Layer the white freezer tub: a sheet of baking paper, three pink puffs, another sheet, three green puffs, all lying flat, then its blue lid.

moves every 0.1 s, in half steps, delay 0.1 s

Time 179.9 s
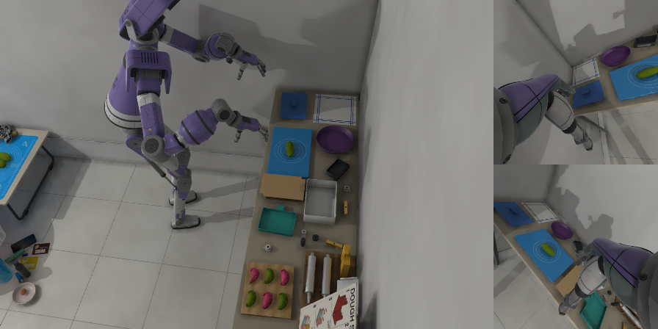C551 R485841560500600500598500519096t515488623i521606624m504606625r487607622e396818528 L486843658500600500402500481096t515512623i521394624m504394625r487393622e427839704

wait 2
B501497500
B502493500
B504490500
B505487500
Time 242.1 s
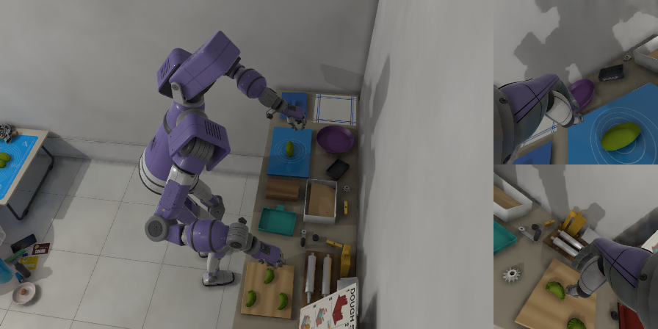C551 R501875436500600500599500486040t514519625i524574625m506574625r490541566e405840454 L539877612517599497402517507005t515467625i515439626m506456574r490460566e449820666

L499498623502500511500e466452531
R500500498 L501496626502500511500
R500514500 L501496626502502511500
R500530500 L499498625504502511500
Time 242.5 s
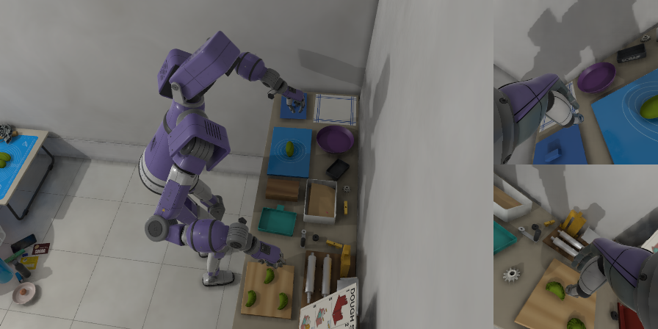C551 R501876436500600499599500486040t514519625i524574625m506574625r490541566e405840455 L539876639509600498401509508005t515467625i515439626m506456574r490460566e443810671

R500548500 L499498623504502511500
R500562500 L500498613502502509500
R500558500 L501496589501500506500
R500542500 L501498558501500504500
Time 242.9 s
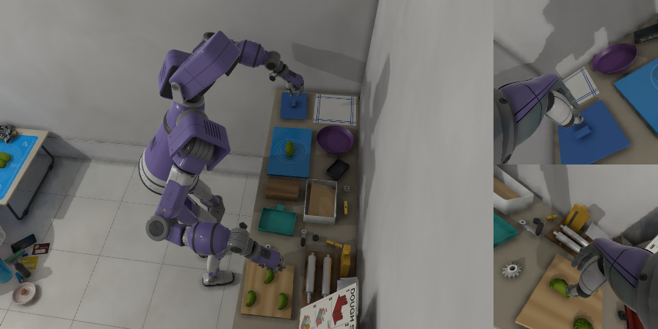C551 R501887436500600500599500486040t514519625i524574625m506574625r490541566e405843458 L538876665502600500400502510005t515467625i515439626m506456574r490460566e443807672

R498522501 L499500529
R498508500
hold
hold
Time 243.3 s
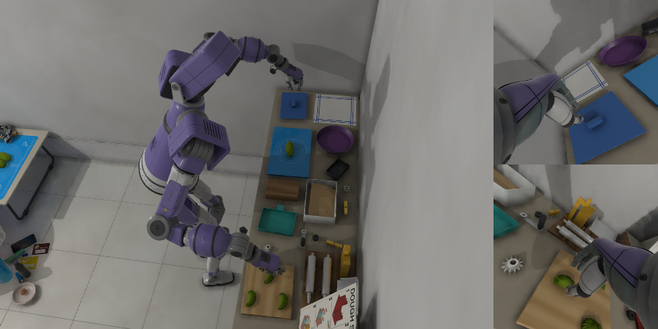C551 R500891436500600500599500486040t514519625i524574625m506574625r490541566e405844459 L538876671500600500400500510005t515467625i515439626m506456574r490460566e443807672

R500514500
R500530500
R500534500
R498530500e503514515
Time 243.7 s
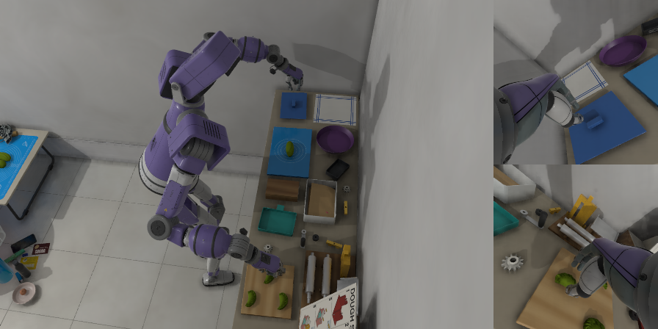C551 R500895436500600500599500486040t514519625i524574625m506574625r490541566e406845460 L538876671500600500400500510005t515467625i515439626m506456574r490460566e443807672

R498526500e503512513
R500522500
R500512500
R500504500
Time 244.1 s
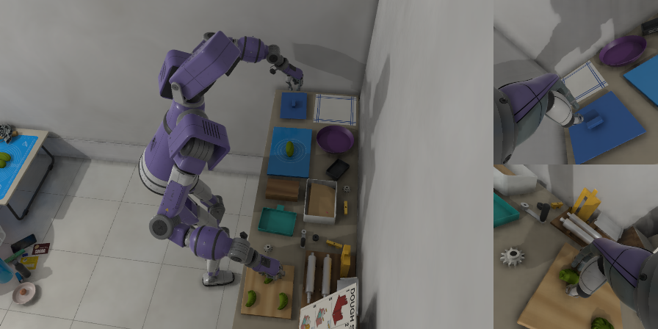C551 R500901436500600500599500486040t514519625i524574625m506574625r490541566e406847462 L538876671500600500400500510005t515467625i515439626m506456574r490460566e443807672

L500500500
hold
Rt501505500i500498500m500498500
Rt500510500i500492500m500492500
Ri500492500m500491500
Rt500504499i499500500m500499500r500500499
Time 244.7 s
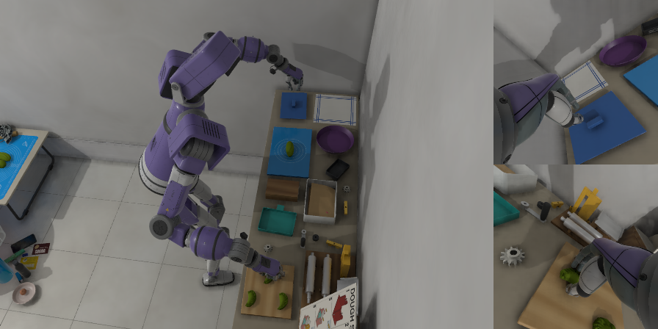C551 R500901436500600500599500486030t515524625i524569625m506569625r490541566e407847462 L538876671500600500400500510005t515467625i515439626m506456574r490460566e443807672

Rt501503499i499500500m500500499
Rt501503499r500500498
Ri501498500m500498500
Rt500502500
hold
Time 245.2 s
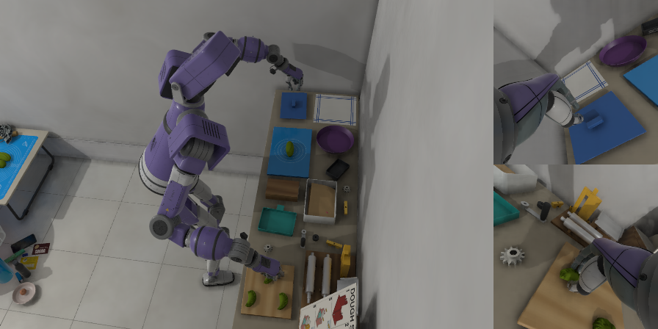C551 R500901436500600500599500486023t515529624i524567625m506567625r490541564e406847462 L538876671500600500400500510005t515467625i515439626m506456574r490460566e443807672

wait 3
Rr500500499
Rt500502500
hold
hold
R500500500m500499500
R500490500i499499500
R500478500
R500460500
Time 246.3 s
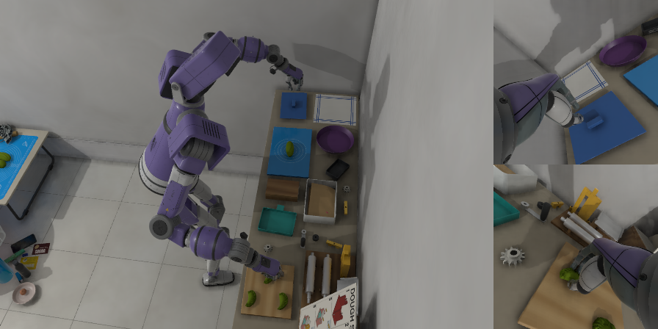C551 R500899436500600500599500486022t515530624i524567625m506566625r490541563e406847461 L538876671500600500400500510005t515467625i515439626m506456574r490460566e443807672

R502444500i500499500m500499500
R506432508t500501500
R514432520
R530452546t500502500i500499500
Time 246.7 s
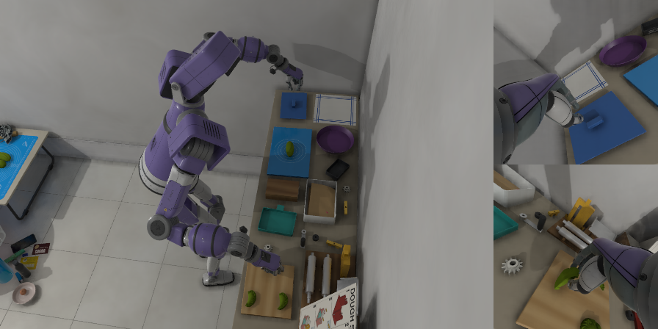C551 R501886437500600499599500486020t515530624i523566625m506565625r490541563e406844458 L538876671500600500400500510005t515467625i515439626m506456574r490460566e443807672

R546478573m500499500
R559492590i500498500
R565498598m500499500
R568498604t500502500m500499500
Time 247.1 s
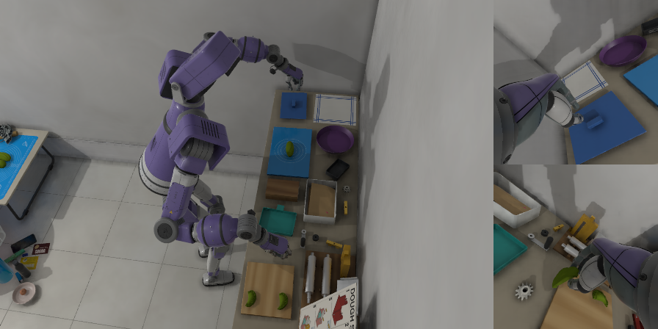C551 R512882454500600499599500486018t515532624i523565625m506565625r490541563e417850458 L538876671500600500400500510005t515467625i515439626m506456574r490460566e443807672

R566498602
R565500600502502500500i500498500m500499500e584542534
R566500602m500499500
R564500602t500502500m500499500
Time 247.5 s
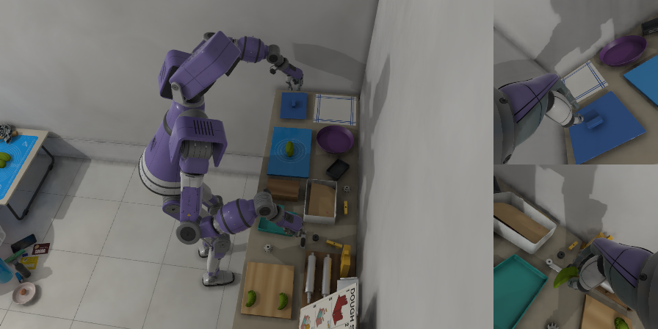C551 R526882476499600500599501485016t515533624i523564626m506564625r490541563e436859465 L538876671500600500400500510005t515467625i515439626m506456574r490460566e443808672

R568500604m500499500
R568500603i500498500
R566498602m500499500
R561500597r500500501
